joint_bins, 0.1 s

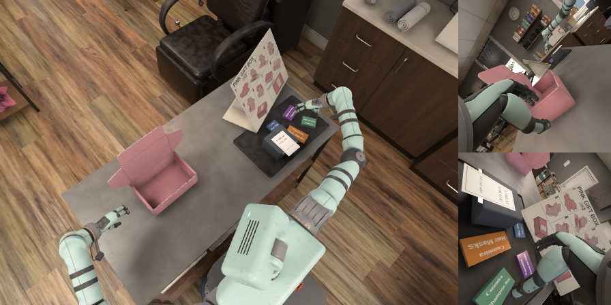R joints -2 81 24 55 136 -93 -50, 363 -700 115, 10 -13 -99, 83 56 1, 81, tips 13 -9 104, 18 88 105, 3 88 105. L joints 47 53 -20 82 141 -88 -37, 538 215 129, 7 -42 -90, -15 89 -43, 40, tips 13 -13 105, 18 -65 105, 3 -65 105. Torso joints 238. Base. Camera 76 171 1252, 30 -35 -89, -70 -71 4

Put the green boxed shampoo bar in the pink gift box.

141 123 122 108 124 126 117 255 128 128 128 128 128 128 128 128 128 128 128 128 128 128 128 128 125 128 128 128 128 128 128 128 128 128 128 128 128 128
